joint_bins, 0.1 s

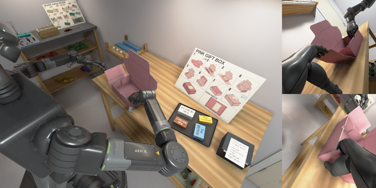R joints 55 48 -63 108 77 -57 -33, 442 -118 840, 16 -1 -99, 17 99 2, 3, tips 16 41 122, 22 60 125, 5 59 124, -12 58 121, -27 58 108. L joints 47 59 -49 75 147 -63 -90, 508 266 908, 19 -62 -76, -22 73 -64, 96, tips 15 15 122, 21 -109 122, 4 -110 124, -13 -110 120, -28 -107 101. Torso joints 275. Base. Camera 12 -473 1530, 56 41 -72, 58 -81 0

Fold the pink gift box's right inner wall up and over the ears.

126 128 127 127 127 130 127 0 128 128 128 128 128 128 128 128 128 128 128 128 128 128 128 126 124 131 123 126 124 126 254 128 128 128 128 128 128 128 128 128 128 128 128 128 128 128 128 128 128 128
